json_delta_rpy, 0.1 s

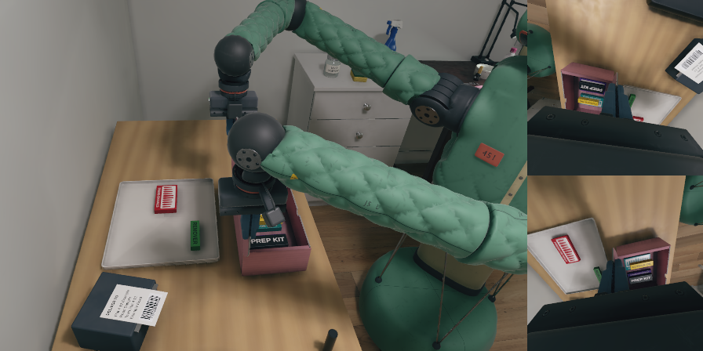R 665 -533 190, 5 7 -100, -78 62 0, 2. L 861 -284 193, -5 -6 -100, 78 -62 0, 2. Base. Camera 1224 34 702, -61 -50 -61, -67 73 8

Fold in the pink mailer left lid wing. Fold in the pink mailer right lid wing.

{"right": {"position": {"x": -0.9, "y": 0.6, "z": -0.1}, "rotation": {"roll": 0.1, "pitch": 0.1, "yaw": -0.5}, "grip": 0.00}, "left": {"position": {"x": -0.7, "y": 0.5, "z": 0.2}, "rotation": {"roll": 0.1, "pitch": 0.1, "yaw": 1.1}, "grip": 0.00}}
